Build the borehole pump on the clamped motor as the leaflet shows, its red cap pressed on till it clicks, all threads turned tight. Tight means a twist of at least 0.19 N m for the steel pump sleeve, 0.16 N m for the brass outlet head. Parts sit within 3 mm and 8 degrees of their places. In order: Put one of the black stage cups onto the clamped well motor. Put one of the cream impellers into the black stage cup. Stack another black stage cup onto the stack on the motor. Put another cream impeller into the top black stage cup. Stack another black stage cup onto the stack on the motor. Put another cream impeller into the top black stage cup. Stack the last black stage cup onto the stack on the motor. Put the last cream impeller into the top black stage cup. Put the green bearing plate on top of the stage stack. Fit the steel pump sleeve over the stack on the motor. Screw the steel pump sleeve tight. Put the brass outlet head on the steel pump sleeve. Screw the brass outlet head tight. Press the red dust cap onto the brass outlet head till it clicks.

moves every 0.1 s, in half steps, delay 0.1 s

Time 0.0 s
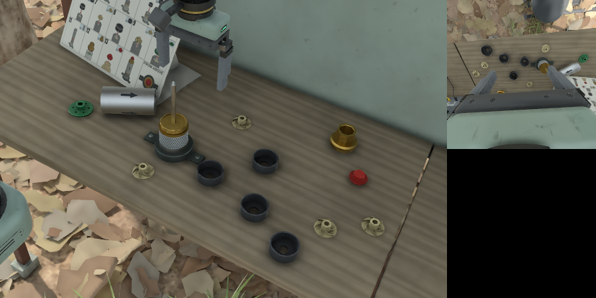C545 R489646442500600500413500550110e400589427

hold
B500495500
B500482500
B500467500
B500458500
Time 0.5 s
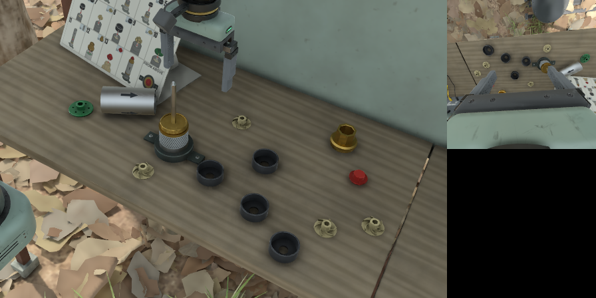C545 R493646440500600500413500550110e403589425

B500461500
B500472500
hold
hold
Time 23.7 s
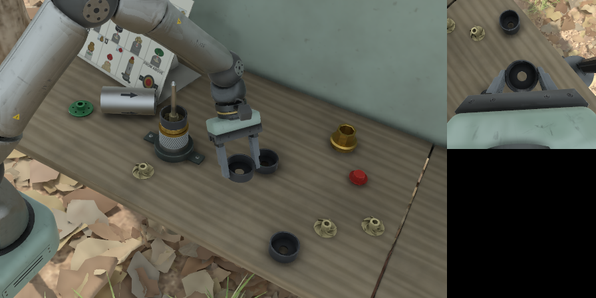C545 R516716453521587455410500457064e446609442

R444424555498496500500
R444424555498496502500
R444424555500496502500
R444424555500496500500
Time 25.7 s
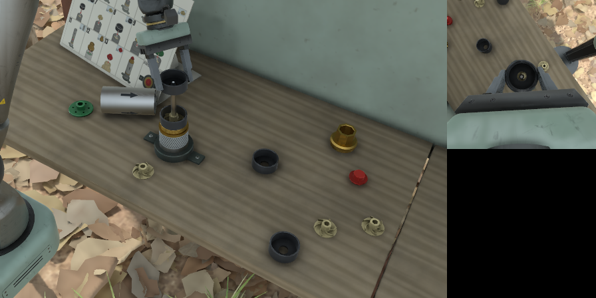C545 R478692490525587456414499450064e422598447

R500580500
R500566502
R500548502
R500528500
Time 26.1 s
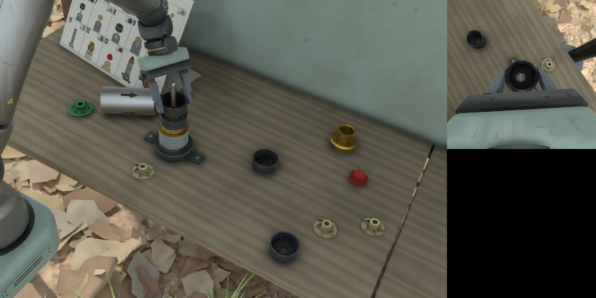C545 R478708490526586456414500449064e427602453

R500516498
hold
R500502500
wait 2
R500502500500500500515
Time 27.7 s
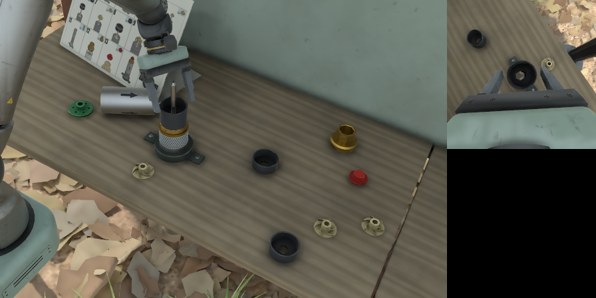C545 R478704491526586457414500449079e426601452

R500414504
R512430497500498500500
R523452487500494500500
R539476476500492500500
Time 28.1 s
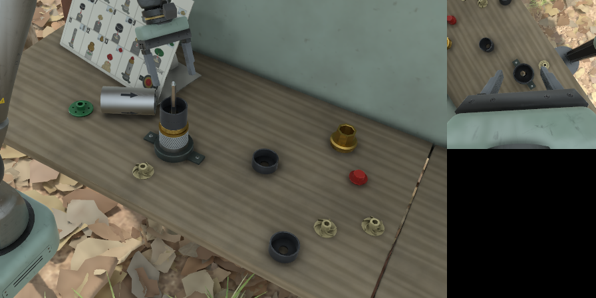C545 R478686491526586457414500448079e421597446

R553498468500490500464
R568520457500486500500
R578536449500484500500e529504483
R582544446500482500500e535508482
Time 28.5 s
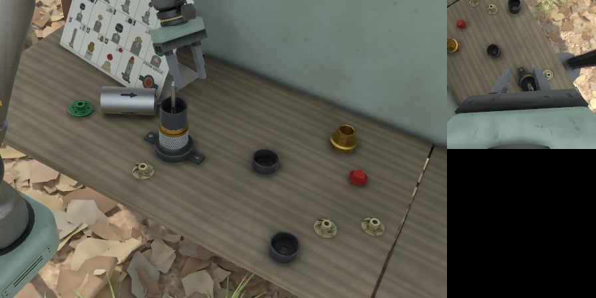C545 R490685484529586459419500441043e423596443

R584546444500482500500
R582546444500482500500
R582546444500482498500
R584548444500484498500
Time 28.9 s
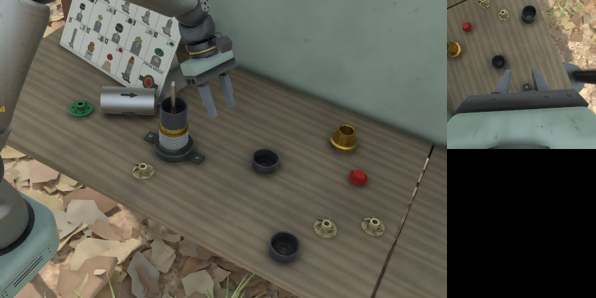C545 R508695472534587463428499431043e431599439

R584546446500484500500
R582546446502482500500
R582546444502482500500
R584546444500482498500
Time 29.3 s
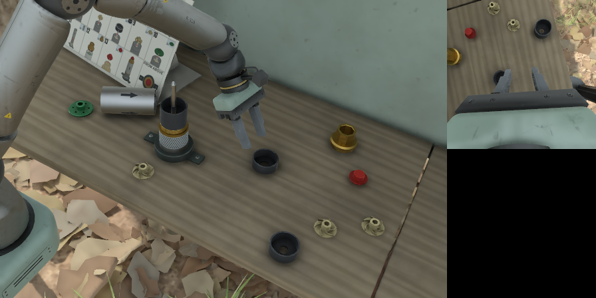C545 R526705460539587468437500422043e441603437

R584548446500482498500
R582546444500484500500
R582544444500484500500
R580544448502482498500
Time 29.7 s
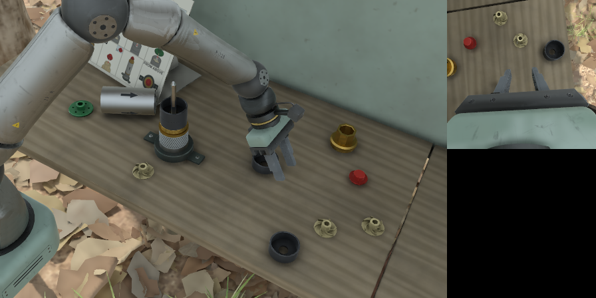C545 R544716447542587474448499415043e453611433

R572542453502484498500
R552530464500488500500
R533518479500492500500
R516508491
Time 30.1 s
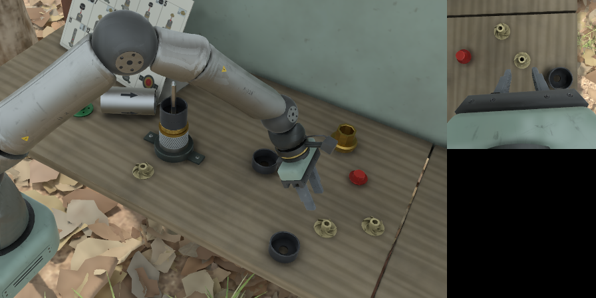C545 R560724437545587479458500409043e464620426

hold
hold
hold
R506512498
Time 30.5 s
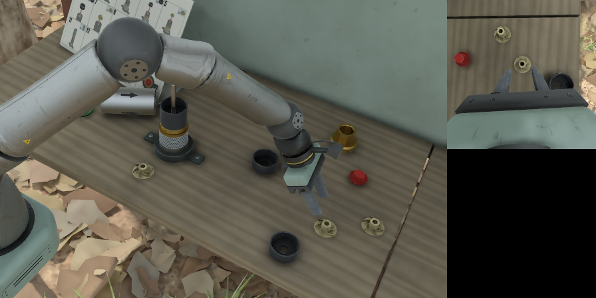C545 R562725436546587480459500409043e465622425

R514528493
R523548487500498500500
R529558485
R527552487
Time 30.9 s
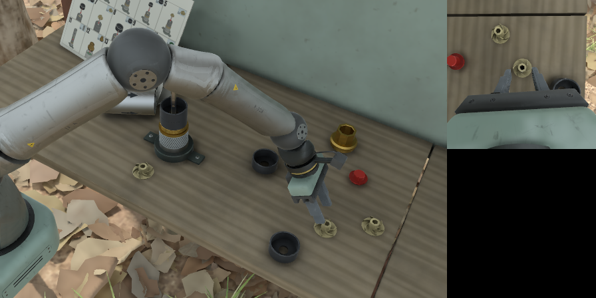C545 R565733434546587480460500408043e469626425

R518534491
R508514496
R502504500
R500500502500498500500
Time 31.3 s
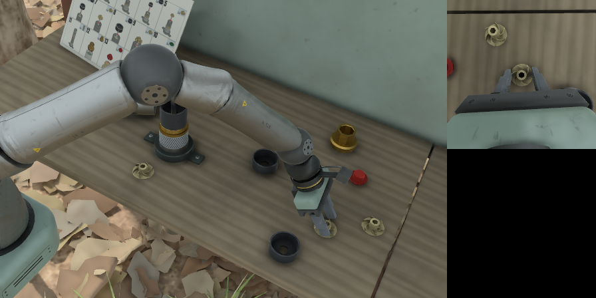C545 R569739432546587480460500408043e473633424

hold
hold
R500500500500500500460
R500500500500500500460
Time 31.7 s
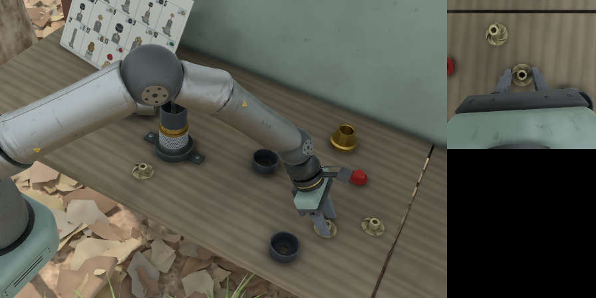C545 R569740432546587481461500408043e473633424

R500500500500500500460
R500500500500500500482
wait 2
R500490500
R498478502
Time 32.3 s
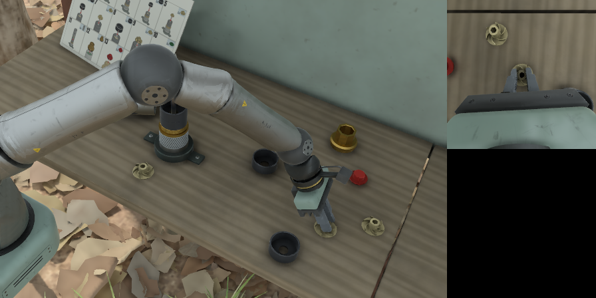C545 R569740432546587481461500408018e473633424

R488464509500502500500
R475454515500506500500
R455448528500510500500
R440448537500512500500
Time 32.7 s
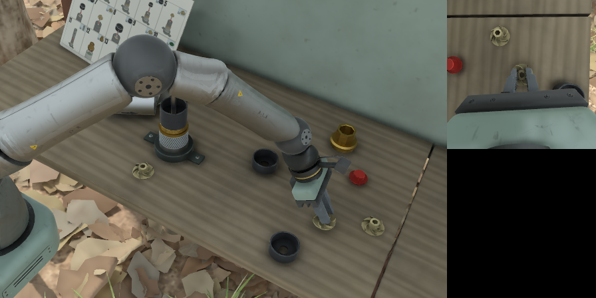C545 R565731435545587479458500409018e467625426

R430448545498514500500
R424450549498514500500e447450526
R422452549500514502500
R422452547500516502500
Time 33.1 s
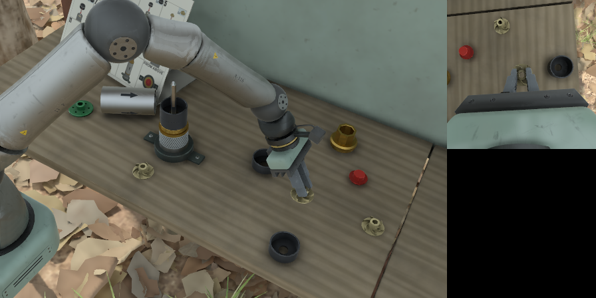C545 R551721444544586475450500413018e458616431

R420452552500516502500
R420452552500516500500
R422452549500516500500
R422452549500514502500
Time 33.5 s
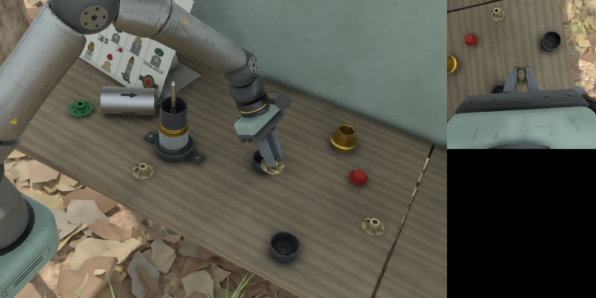C545 R534710455541586470441500420018e446606436

R422452551500514502500
R422452551500516500500
R422452551500516500500
R422452549500514502500
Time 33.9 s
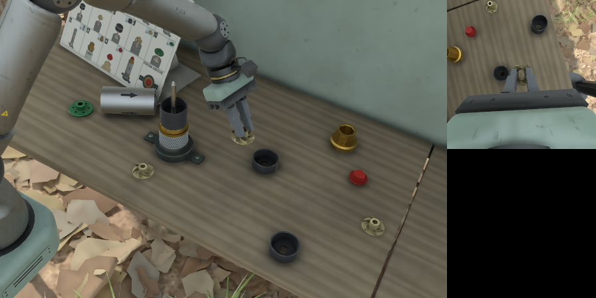C545 R516699466537587466432501427018e435600438

R420452550500514502500
R422452551500516500500
R422454551498516500500
R422462549498514502500
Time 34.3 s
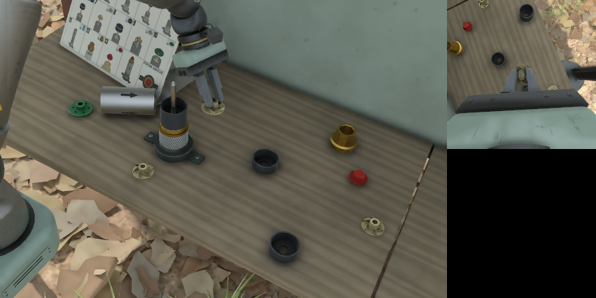C545 R499688477533587463424501435018e425596440

R422476549500514502500
R428488545500514500500
R447498534500510500500
R467504521500506500500
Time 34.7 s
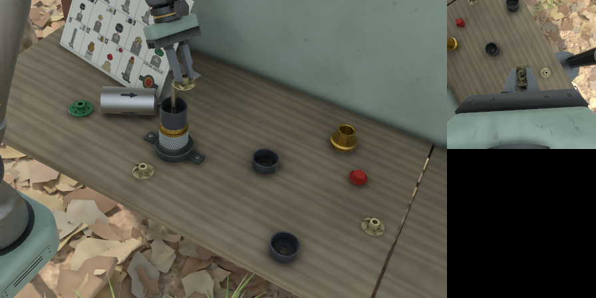C545 R482682488528587459417500444018e420595443

R484504509
hold
R500500500
hold
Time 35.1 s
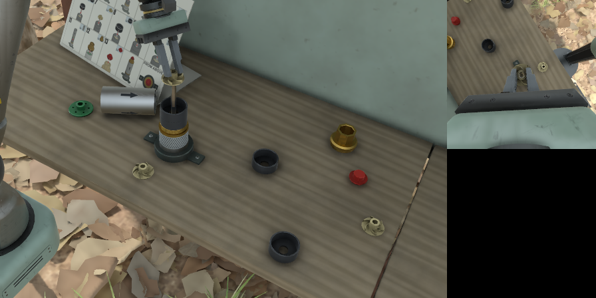C545 R478683491527587458416500446018e419596444

hold
R500502500500502500500
R500504500500504500500
R502508500500506500500
R502512500502508500500
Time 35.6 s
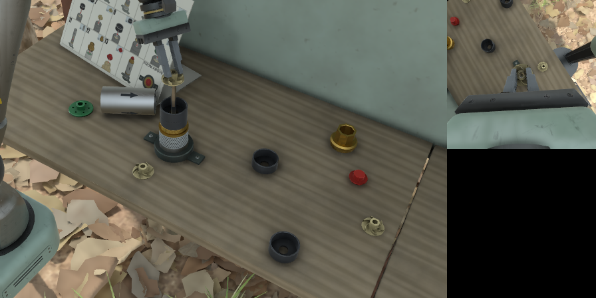C545 R478683491526587458415500447018e420596445

R500520500
R500528500
R500540500
R500552500
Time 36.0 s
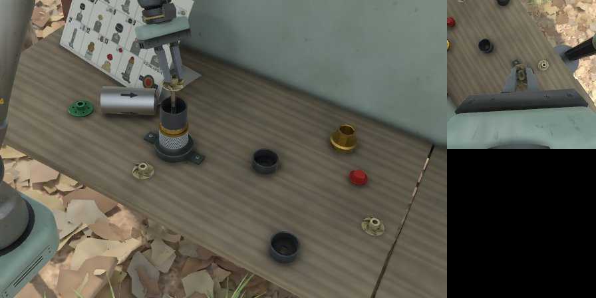C545 R478688491525587457413501450018e422597447

R500570500
R500576500
R500576500
R500572500
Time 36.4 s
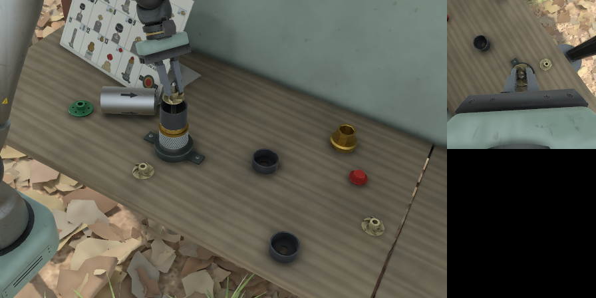C545 R478698491526587457413501450018e424600450

R500558500
R500546500e521514513
R500532500e516510507
R500524500
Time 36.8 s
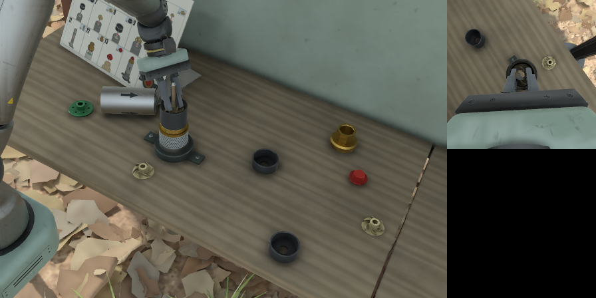C545 R478709491526587457413501450018e428603454

hold
R500524500
R500522500
R500518500
R500512500
R500508500
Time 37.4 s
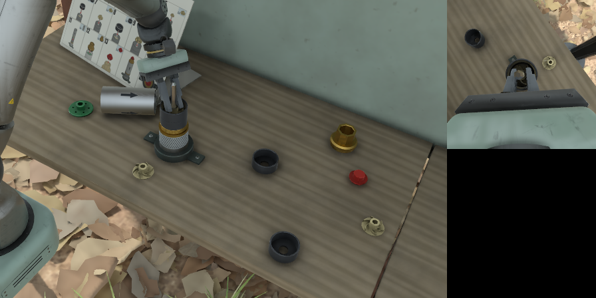C545 R478709491526586457413501450018e428603454

R500504500
R500502500
R500500500
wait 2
R500500500500500500510
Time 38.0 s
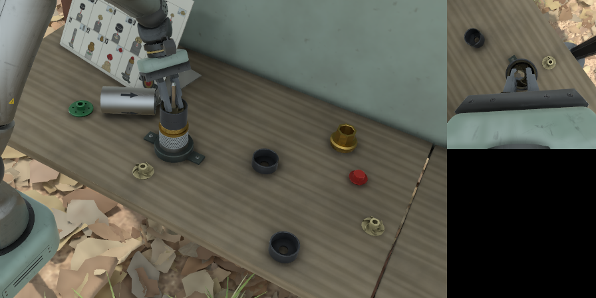C545 R478709491525587457413501450018e428603453

R500500500500500500506
hold
hold
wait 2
R498492502
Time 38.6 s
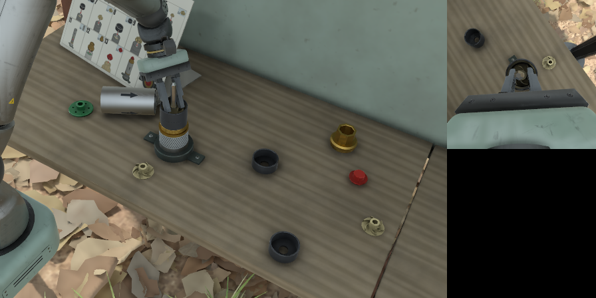C545 R478709491525587457413501450024e428603453

R500482502
R506472498500502500500
R517466487
R535468472500504500500
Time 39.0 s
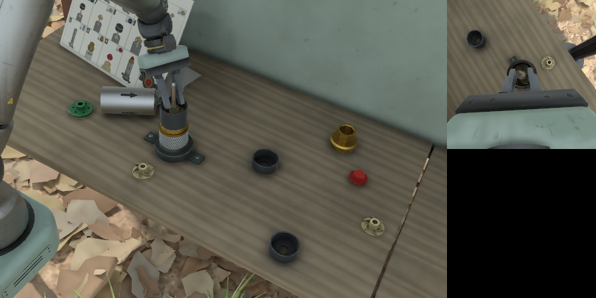C545 R478705491525587457413501451024e427602452

R552478460500506500540
R570490459500508500540
R587502464500510500540
R583512486498508500522
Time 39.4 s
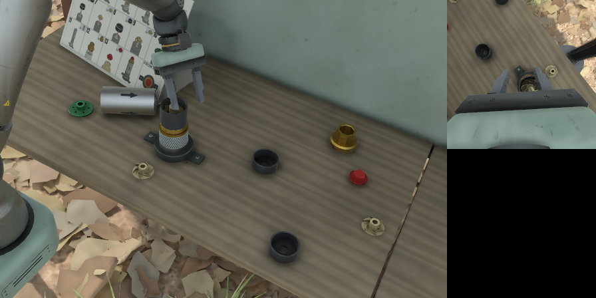C545 R491700482523587456410501456077e431602448

R584516502498508500500
R587522520500508500500
R588526534500508500500
R586532538500508500500
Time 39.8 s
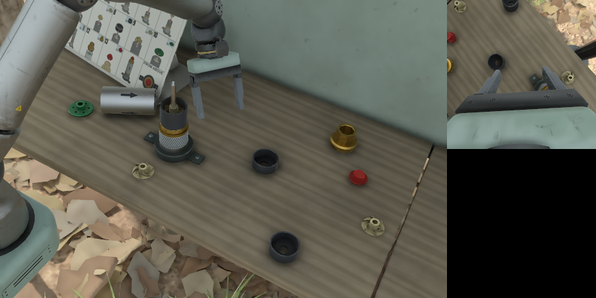C545 R508703483520587454408500461087e441610453

R582538534500508498500
R571544523500508498500
R561554511500508500500
R548562494502508500500
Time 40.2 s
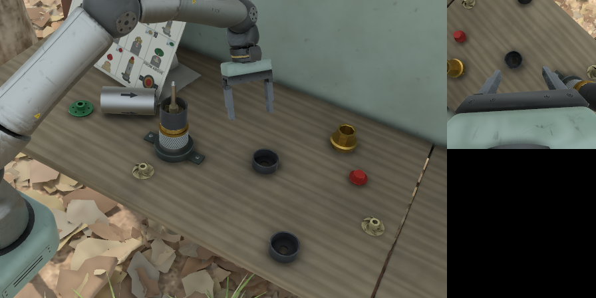C545 R525711490516586452406500467087e454628461

R533564483502508498500
R519550479500506498500
R509534486
R504516492
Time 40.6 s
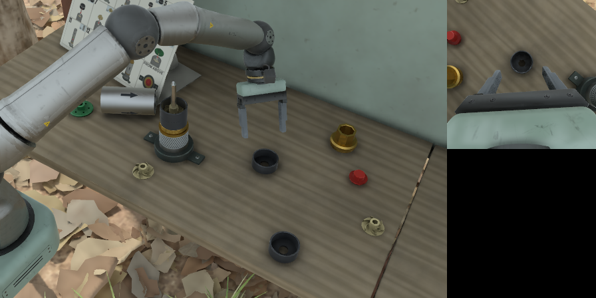C545 R533725487514586452404500473087e461639463

hold
hold
hold
R500512494
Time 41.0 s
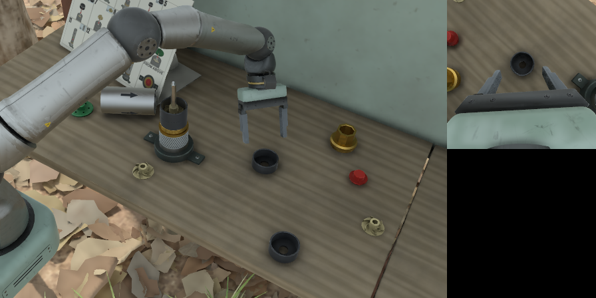C545 R534726486514587452404500473087e461639462

R503526484
R507548472
R508560466
R509552472
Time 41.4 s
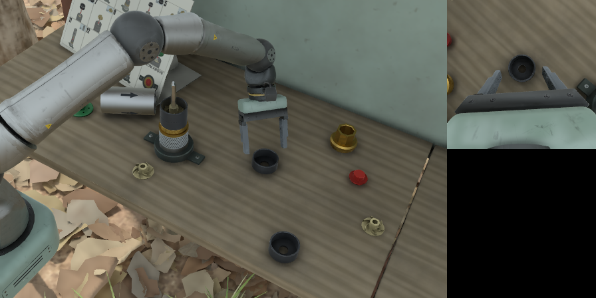C545 R535734482514587452404500473087e462641462

R505534482
R502516492
hold
hold
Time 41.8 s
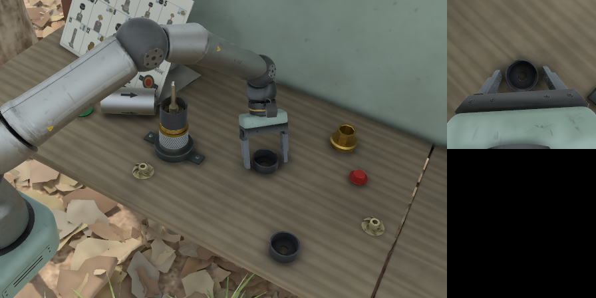C545 R535740479514587452404500473087e464644461

R500500500500500500464
hold
hold
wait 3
R500490500
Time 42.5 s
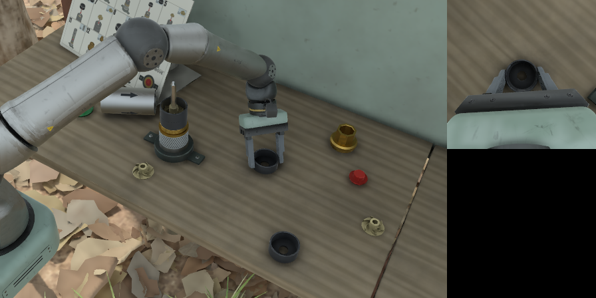C545 R535740479514587452404500473064e464644461

R498478500
R490458500
R478442505500498500500e483454487
R464430510500494500500
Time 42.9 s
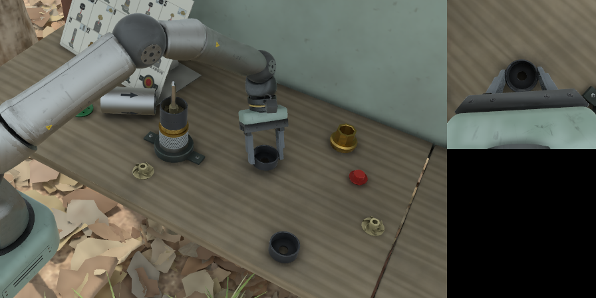C545 R535735478514587452404500473064e463640460

R452424508500494500500
R440420513500492500500
R437418513498492502500
R435420513498492502500
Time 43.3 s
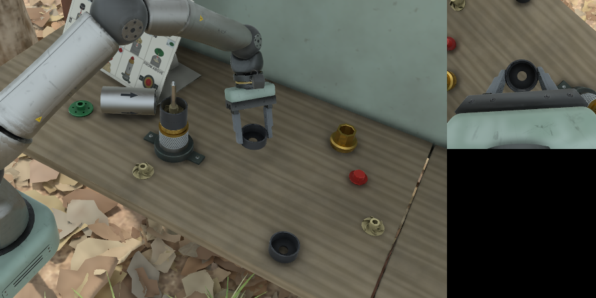C545 R525719481517587453405501468064e454625457

R437420513500492500500
R435420515500492500500
R435420515498492502500
R437422513498490502500
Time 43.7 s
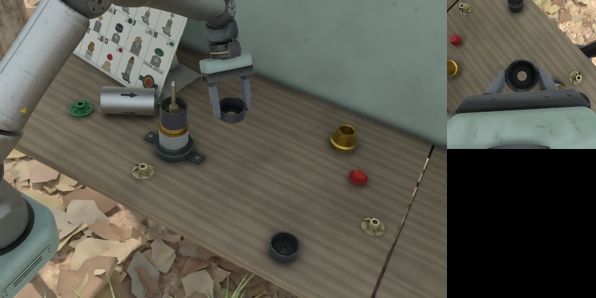C545 R510701484520587454408501462064e442611453

R435426513500490500500
R431440515500492500500
R427458515500492500500
R425478513498492500500
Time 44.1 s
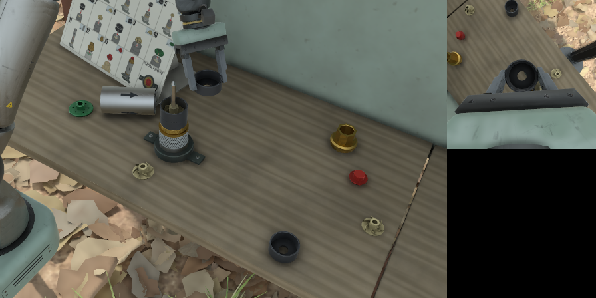C545 R495685487523586455411500455064e430601448

R425494513500492500500
R442506513
R464508508500498500500
R482506503
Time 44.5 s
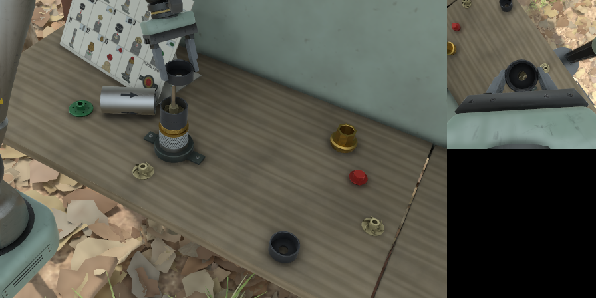C545 R479683490526586456413501450064e421596445

hold
hold
hold
R502510502
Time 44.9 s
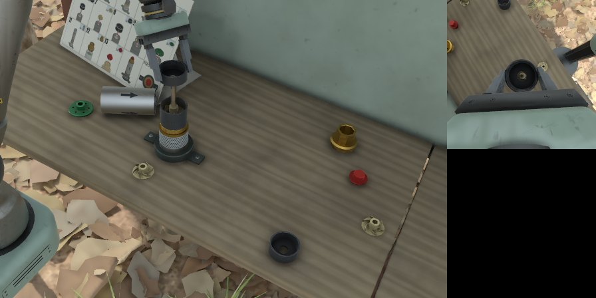C545 R478684490526586456414500450064e420596445

R502522500
R500540500
R500556500
R500564502
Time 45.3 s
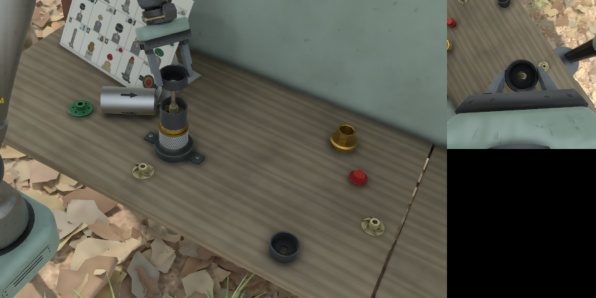C545 R478689490526586456414500450064e422597447

R500562502
R500548500
R500534500502498502500
R500520500
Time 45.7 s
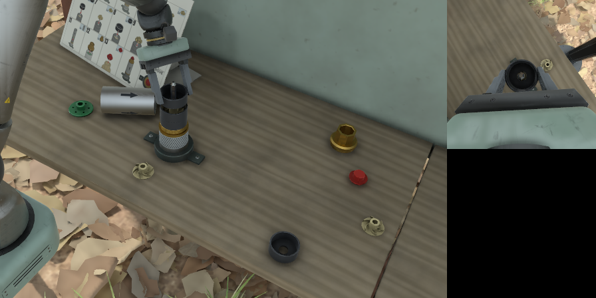C545 R478701491526586456414500450064e425601451

R500510500500500500500
R500504500
hold
hold
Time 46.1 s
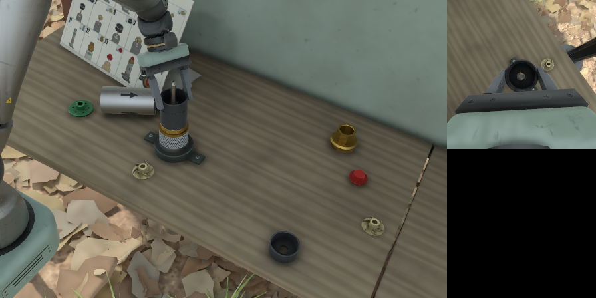C545 R478704490526587457414500449064e426601452

R500502500500500500515
hold
hold
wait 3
R498488502
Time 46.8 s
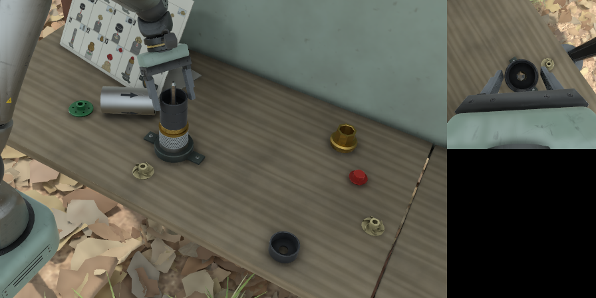C545 R478705490526587457414500449079e426601452

R494474506
R485458515500498500500
R475448521500494500500
R461448522502488502500
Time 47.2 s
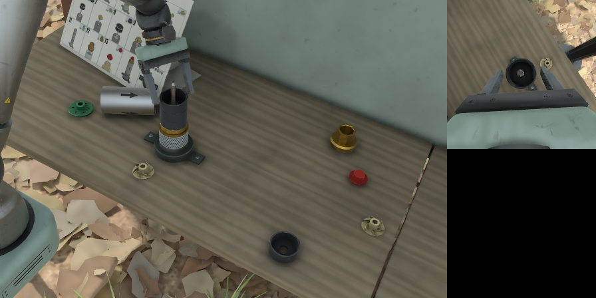C545 R476698493526587457415500448079e423599450

R449458522502482502500
R443478515504478502500
R442496505504472504464
R445512486504468506500
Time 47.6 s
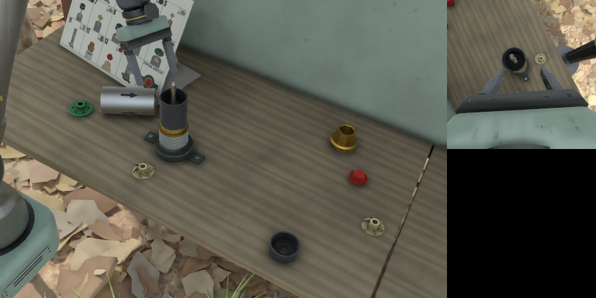C545 R466691497530588463422501438079e417595446

R449526472504466506500
R458536454504466506500
R469544441504466506500
R481550435504466506500
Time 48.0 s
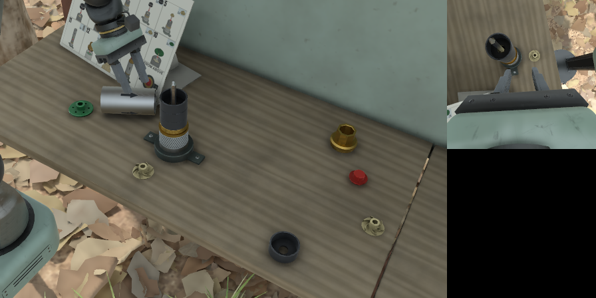C545 R455696491535590474440500420043e409590437

R489556434502464506500
R495564442502464508500
R504568454502466508500
R513572467502468506500
